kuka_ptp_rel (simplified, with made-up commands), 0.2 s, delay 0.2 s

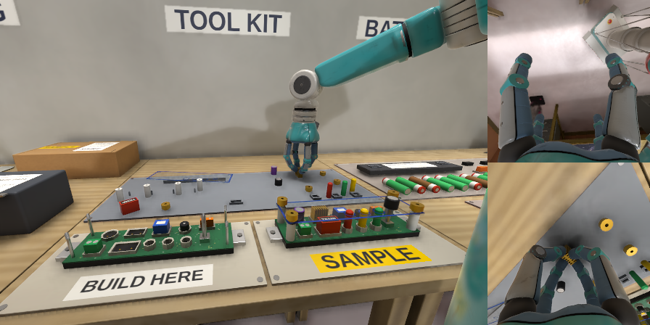R joints 62 95 -79 92 100 -68 -132, 405 -559 879, 0 0 -100, -78 62 0, 17, tips 0 -15 122, 9 0 120, 0 16 122, -11 0 121. L joints 88 103 -53 119 -59 108 -46, 311 398 1148, 0 0 -100, 0 -100 0, 126, tips 0 73 123, 73 0 123, 0 -73 123, -73 0 123. Torso joints 421. Base. Head -46 17. Camera 142 -67 1059, 67 -69 -29, -72 -70 0

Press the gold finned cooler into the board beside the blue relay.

R: PTP_REL {A1 1.00, A2 1.42, A3 1.06, A4 1.27, A5 0.34, A6 -1.32, A7 0.86}
R: GRIP(1.9)
L: PTP_REL {A1 -0.01, A2 0.10, A3 0.00, A4 0.05, A5 0.03, A6 -0.03, A7 -0.05}
